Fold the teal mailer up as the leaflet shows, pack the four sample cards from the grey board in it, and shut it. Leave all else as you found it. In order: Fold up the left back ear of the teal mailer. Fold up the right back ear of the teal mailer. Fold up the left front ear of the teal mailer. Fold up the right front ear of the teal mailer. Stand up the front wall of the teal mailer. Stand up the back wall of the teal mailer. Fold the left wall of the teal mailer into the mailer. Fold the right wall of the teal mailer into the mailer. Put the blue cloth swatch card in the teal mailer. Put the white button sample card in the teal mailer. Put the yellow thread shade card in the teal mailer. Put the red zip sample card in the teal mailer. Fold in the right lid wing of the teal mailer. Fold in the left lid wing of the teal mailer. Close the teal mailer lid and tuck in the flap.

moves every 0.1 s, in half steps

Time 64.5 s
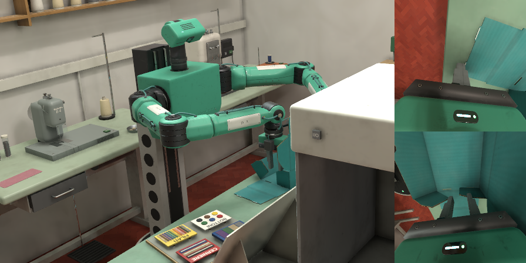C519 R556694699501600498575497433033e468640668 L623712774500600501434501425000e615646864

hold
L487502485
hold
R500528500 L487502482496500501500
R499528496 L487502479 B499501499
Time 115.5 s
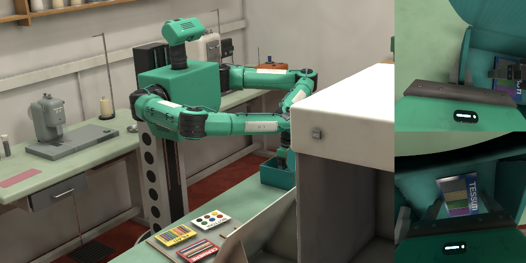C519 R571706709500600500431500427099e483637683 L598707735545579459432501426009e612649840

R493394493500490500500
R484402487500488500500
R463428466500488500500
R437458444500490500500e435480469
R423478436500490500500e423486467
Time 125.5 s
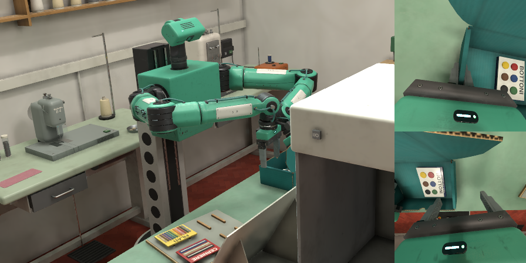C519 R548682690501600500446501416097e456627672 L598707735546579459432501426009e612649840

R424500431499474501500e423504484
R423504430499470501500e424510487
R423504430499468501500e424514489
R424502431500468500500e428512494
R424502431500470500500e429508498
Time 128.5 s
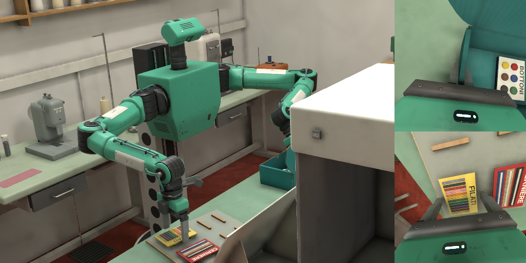C519 R466705612500600501559501419097e397641674 L598707735546579459432501426009e612649840

hold
hold
R501498501500500500469
hold
hold
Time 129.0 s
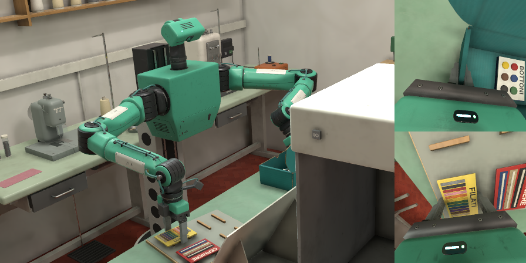C519 R466706612500600500559500419080e397641674 L598707735546579459432501426009e612649840

hold
hold
hold
R504454504499514499500
R511414508499530499500
R530410521500536500500e511476497
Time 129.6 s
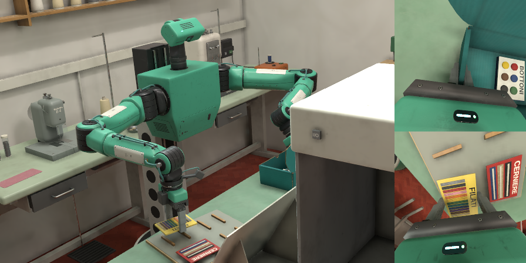C519 R467694613501600500546500411079e396639674 L598707735546579459432501426009e612649840

R551426536501536501500e523476494
R565444550500536500500e528478491
R571458559500536500500
R573472566500536500500
R576488571500534500500
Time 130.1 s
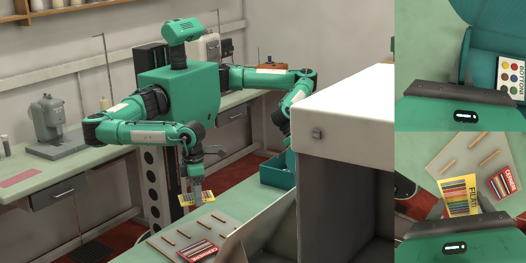C519 R486682628500600499513500401079e403634672 L598707735546579459432501426009e612649840

R576496571501534499500
R577498573501536499500e544492490
R576498574501536499500e545486491
R576498574500536500500e551490491
R574498573500536500500e559492491
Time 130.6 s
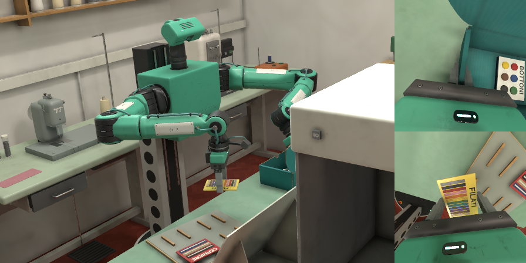C519 R507682648499600500478500402079e414632670 L598707735546579459432501426009e612649840

R576498574501534499500e559488494
R576498574501534499500
R577496573501536499500
R576498574501536499500
R576498574500534500500
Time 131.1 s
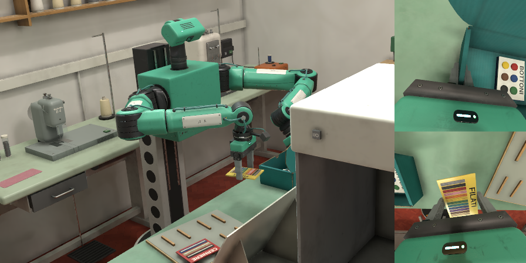C519 R527682669500600500447500415079e432630669 L598707735545579459432501426009e612649840

R574498573500534500500e578486506
R574500573501534499500e578488509
R576498571500522497500e582490513
R576498571499508499500
R577498570500502500500
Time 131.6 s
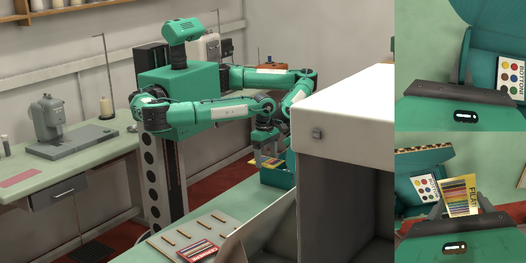C519 R548682689500600500431500428079e454626672 L598707735545579459432500426009e612649840

R578500571
R577500570e582498530
R574502570e581498535 L503514500
R567520563e574512533
R556548552e565522531
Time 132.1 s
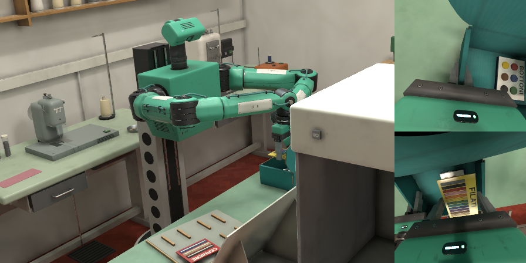C519 R568685707499600500431499428079e477627681 L598707735546579459433500426009e612649840

R533574529
R510590513
R499576501
R497552500
R499530501
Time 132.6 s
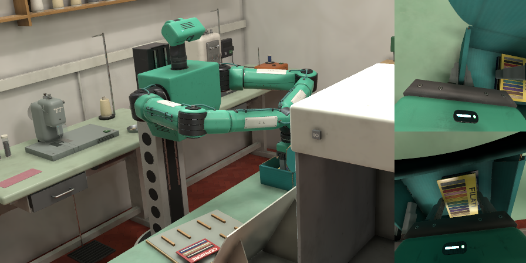C519 R571704710500600500431500428079e483637683 L598707735546579459433500426009e612649840

R499516501500500500515
hold
hold
hold
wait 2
R499456499501496499500e497474500
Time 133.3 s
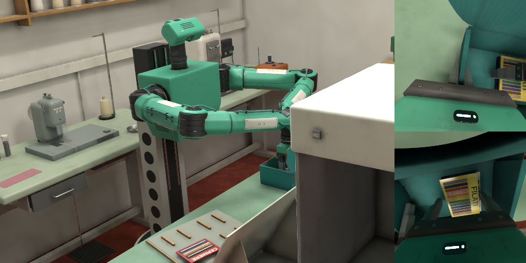C519 R571705710499600499431499428094e483638683 L598707735545579459433501426009e612649840

R496412496501490499500
R481398485501488499500
R463416469500488500500
R442448448500488500500e436478471
R426478436501490501500e422492465
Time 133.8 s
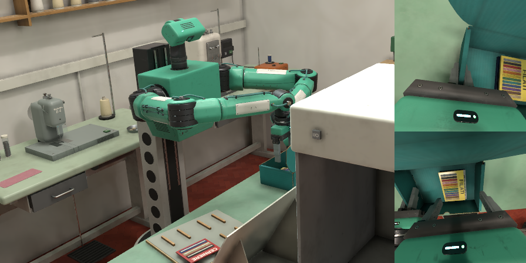C519 R563684703500600499439500421094e473627678 L598707735546579459433500426009e612649840

R419490429501490501500e418500467
R419494429500488500500e413500471
R420496427500482500500
R422496426499474501500
R423498427499470501500
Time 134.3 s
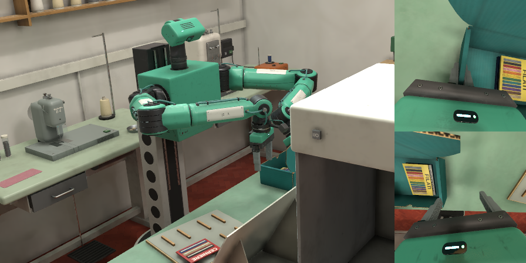C519 R541682682501600500453500412094e448628670 L598707735546579459433501426009e612649840

R424498426499470501500
R424498423500470503500e431506494
R429498421500470503503e435500498
R437500416500470500500
R445504410500470500500
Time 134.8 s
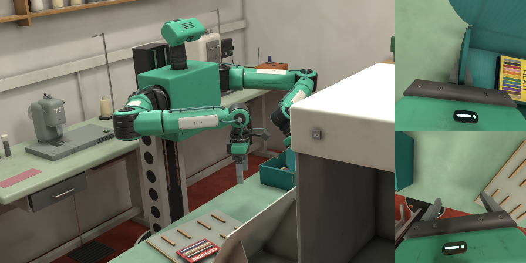C519 R521682660500600501481501402097e428630669 L598707735546579459432501426009e612649840

R453504406499470501500
R457506404499470501500
R458506403499468501500e492504500
R458504403499468501500e496498501
R458504403497470500500
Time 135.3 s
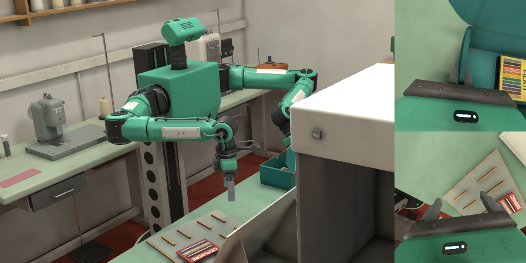C519 R509684633500600501511501401097e423632669 L598707735546579459432501426009e612649840

R458504403497470500500
R460504404499470501500
R458506406499470501500
R455508406499470501500
R453512408499470501500e542506500
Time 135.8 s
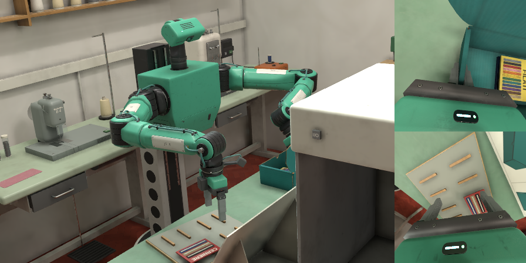C519 R497685605500600501539501408097e428635668 L598707735546579459432501426009e612649840

R447524417499470501500e541510501
R444532428497470500500e537516500
R456528451497478500500
R476514473499488501500
R490504490
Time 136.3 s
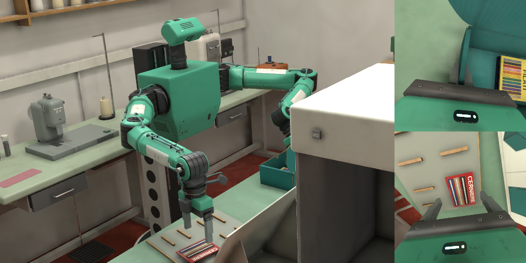C519 R484692588500600501558501419097e436638668 L598707735546579459432501426009e612649840

R500500500
hold
hold
R501530499
R501560496
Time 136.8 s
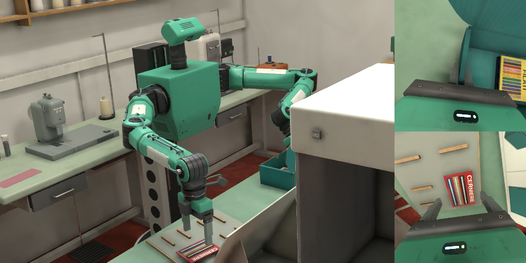C519 R484695588500600500559500419097e437640668 L598707735546579459432501426009e612649840

R501564499
R500548503
R501524504
R500506503
hold
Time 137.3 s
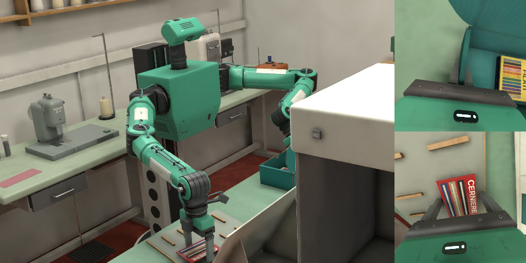C519 R484706587500600500559500419097e439645668 L598707735546579459432501426009e612649840

R500498503500498500469
hold
hold
hold
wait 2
R506452506500516500500
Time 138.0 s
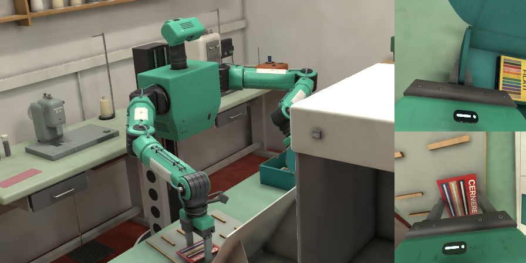C519 R484706587500600500559500419079e439645668 L598707735546579459432501426009e612649840

R513408513499532499500
R530404532499536499500e482452502
R546424553500534500500e482458502
R556442572500534500500e477470500
R554460582500536500500e473482502
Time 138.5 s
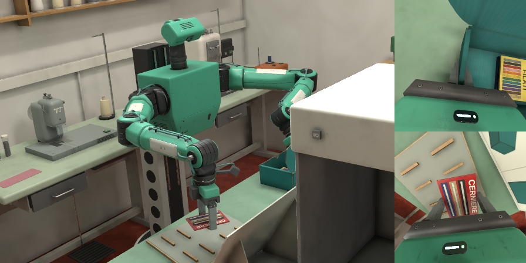C519 R492686596500600499534499406079e431634668 L598707735546579459432501426009e612649840

R550478591501536499500e475488500
R546490599501534499500
R543496601501534499500
R543498601501534499500
R545498603501534499500
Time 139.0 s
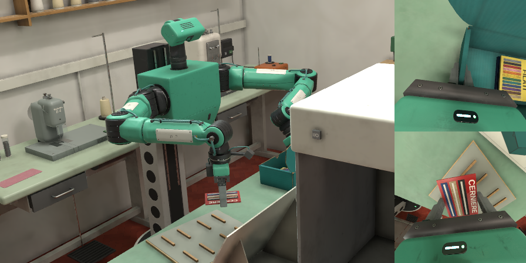C519 R505682624500600499497499400079e423633669 L598707735546579459432501426009e612649840

R545498603503534500500e506496500
R546498601503534500500e514492500
R546498601501534499500e517492500
R545498600501534499500e520494500
R548498600501534499500e533496498
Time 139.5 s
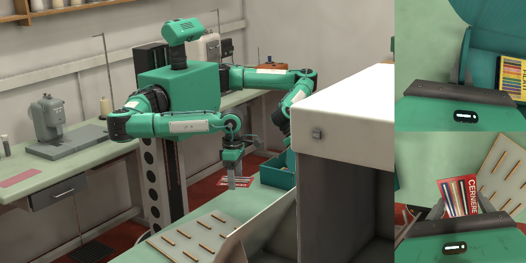C519 R517682652500600500464500407079e425631669 L598707735546579459432501426009e612649840

R556498597501532499500e548490500
R563500590501534501500
R571500581501534501500
R577498579501532499500
R578498577501526499500e579492511
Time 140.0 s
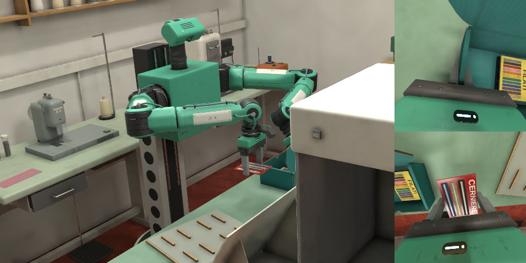C519 R535682676500600500437500423079e442628670 L598707735545579459432501426009e612649840

R580500576501516499500e588490516
R581500574e589494520
R578500574500502500500e588498525
R578498574e591498530
R580502573e587498535
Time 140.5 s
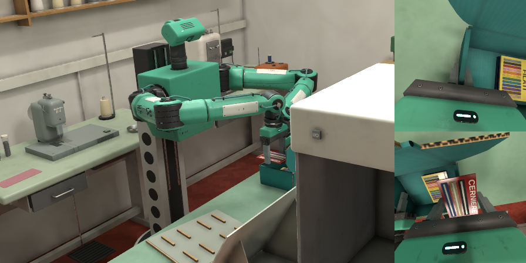C519 R557682697499600500431499428079e467626676 L598707735546579459433501426009e612649840

R576514569
R567532560
R541564538
R514588517
R500578503e506536500
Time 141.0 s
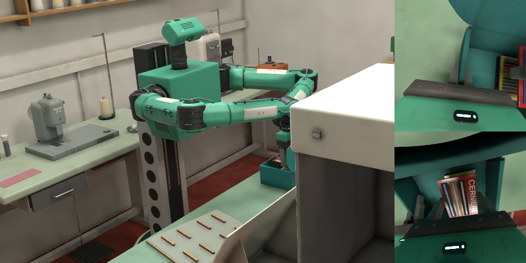C519 R572695710499600500431499428079e483633683 L598707735546579459433500426009e612649840

R497554500
R499528501
R499514501501500499515
hold
hold
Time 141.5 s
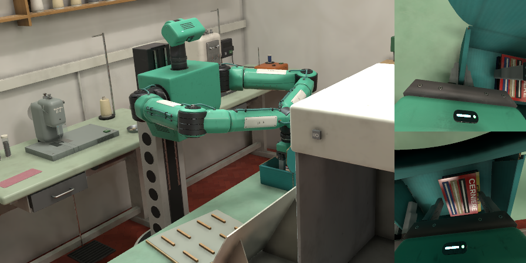C519 R571703709500600500431500428094e483637683 L598707735545579459433501426009e612649840

R500504500500500500500
hold
hold
R500458500506500494500 L503516500
R499414496511500489500 L503520500
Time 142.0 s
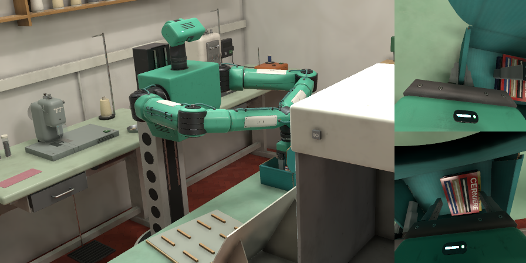C519 R572700710501600501431502428094e482635682 L598707735545579459433501426009e612649840

R481402485515500487500e455466478
R466418472515500487500e436474471
R447442457513500487500
R429466444511500489500
R426476436513500490500
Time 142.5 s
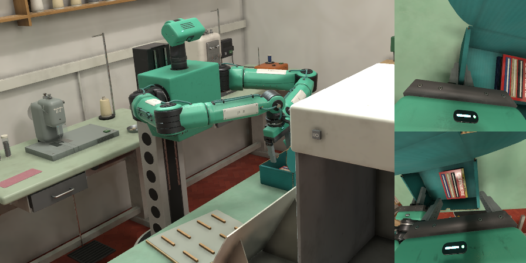C519 R560680700514598514432519429094e461631673 L598707735545579459433501426009e612649840

R433478431513500490500
R450482420513500490500e423510484
R468486410511500489460
R492490405511500489460
R515494408513500490460
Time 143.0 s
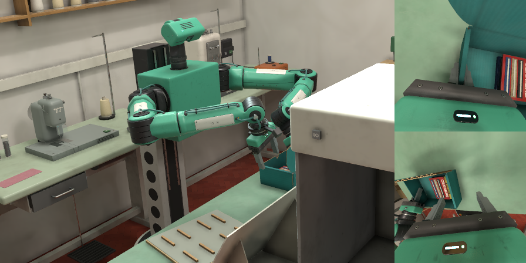C519 R549676677525593525436536432069e442635669 L598707735545579459432501426009e612649840

R545498418513500490460
R569500436510500490460
R583504481507500493470e584506518
R578500523503502494500
R532498548494506492500
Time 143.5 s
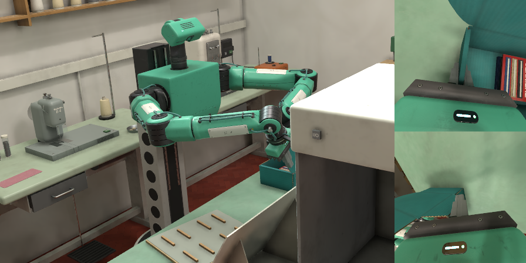C519 R566675666532588534439547436000e458638672 L598707735545580459432501426009e612649840

R481498557486510486500 L503520500
R457500558483514480500
R462502564480516478500e414494488
R481510568476516479500
R498514571473514482500
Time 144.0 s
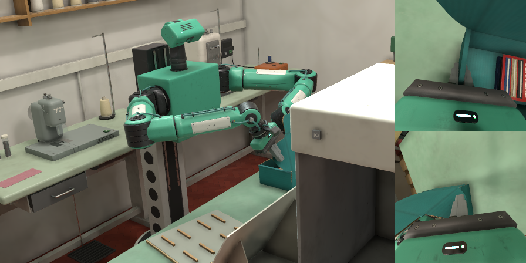C519 R558677682550585512438546436000e438637668 L597707735545579459432500427009e612650840

R520516568470512488500
R536518558469512492500
R553514541469510495500
R562508519467508496500
R566504495466508497500
